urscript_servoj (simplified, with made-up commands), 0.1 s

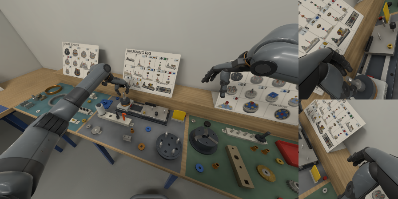R joints 75 111 -57 132 94 -61 38, 509 -291 1209, -1 0 -100, 99 17 -1, 96, tips 17 -13 122, 29 106 123, 6 107 125, -18 107 121. L joints 55 40 -30 68 81 -74 -36, 710 192 1016, 0 -3 -100, -51 86 -3, 33, tips 17 -22 123, 26 -71 125, 6 -72 124, -13 -42 58. Torso joints 706. Base. Head 0 42. Camera 134 0 1468, 74 0 -67, 0 -100 0
right: servoj([1.3076, 1.9298, -0.9979, 2.3109, 1.6489, -1.0570, 0.6607])
right: rq_move(0)
right: set_thumb([0.017, -0.013, 0.122])
right: set_index([0.029, 0.106, 0.123])
right: set_middle([0.006, 0.107, 0.125])
right: set_ring([-0.018, 0.107, 0.121])
left: servoj([0.9646, 0.7000, -0.5323, 1.1868, 1.4059, -1.2841, -0.6339])
left: rq_move(167)
left: set_thumb([0.017, -0.022, 0.123])
left: set_index([0.026, -0.071, 0.125])
left: set_middle([0.006, -0.072, 0.124])
left: set_ring([-0.013, -0.042, 0.058])
set_torso([0.706])
set_base([0.000, 0.000, 0.0000])
set_head([0.0014, 0.7328])

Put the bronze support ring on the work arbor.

right: servoj([1.3082, 1.9293, -0.9974, 2.3105, 1.6491, -1.0579, 0.6608])
left: servoj([1.0107, 0.7397, -0.5122, 1.2437, 1.4311, -1.3535, -0.5712])
left: rq_move(146)
left: set_thumb([0.017, -0.018, 0.123])
left: set_index([0.026, -0.075, 0.125])
left: set_middle([0.006, -0.076, 0.124])
left: set_ring([-0.013, -0.040, 0.065])
set_base([0.000, 0.000, -0.0001])
set_head([0.0027, 0.7328])
